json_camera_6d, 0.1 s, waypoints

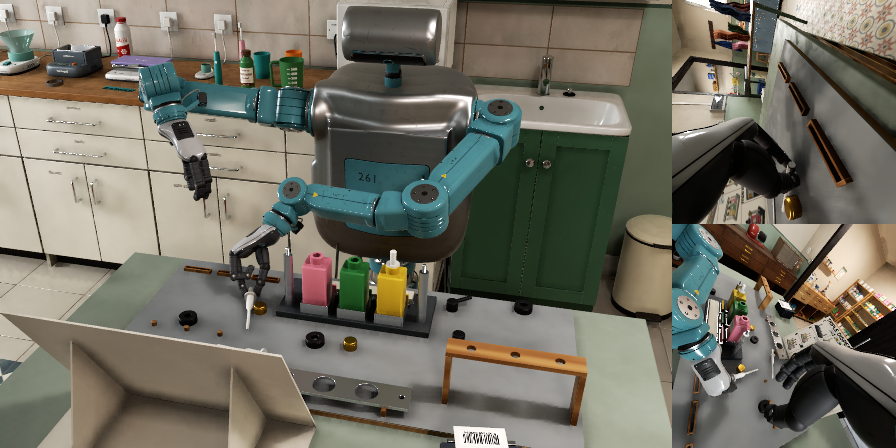R -278 -70 1389, 1 88 47, 51 40 -76, 34, tips 15 22 124, 23 72 125, 6 71 125. L -181 139 1467, 5 98 -20, 100 -3 6, 2, tips 15 -33 125, 16 -57 127, 7 -44 74. Base. Camera 834, 0 -89 -46
{"right": {"position": [-0.278, -0.070, 1.389], "rotation": [0.861, -0.248, 0.445, 0.509, 0.397, -0.764], "gripper": 0.034, "thumb": [0.015, 0.022, 0.124], "index": [0.023, 0.072, 0.125], "middle": [0.006, 0.071, 0.125]}, "left": {"position": [-0.181, 0.139, 1.467], "rotation": [-0.056, 0.205, 0.977, 0.997, -0.035, 0.064], "gripper": 0.002, "thumb": [0.015, -0.033, 0.125], "index": [0.016, -0.057, 0.127], "middle": [0.007, -0.044, 0.074]}, "base": [0.000, 0.000, 0.000]}

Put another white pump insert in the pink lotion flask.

{"right": {"position": [-0.278, -0.070, 1.389], "rotation": [0.865, -0.247, 0.436, 0.501, 0.400, -0.768], "gripper": 0.034, "thumb": [0.014, 0.023, 0.124], "index": [0.023, 0.072, 0.125], "middle": [0.007, 0.071, 0.125]}, "left": {"position": [-0.181, 0.138, 1.467], "rotation": [-0.056, 0.205, 0.977, 0.997, -0.035, 0.064], "gripper": 0.000, "thumb": [0.016, -0.041, 0.121], "index": [0.017, -0.048, 0.122], "middle": [0.007, -0.044, 0.072]}, "base": [0.000, 0.000, 0.000]}
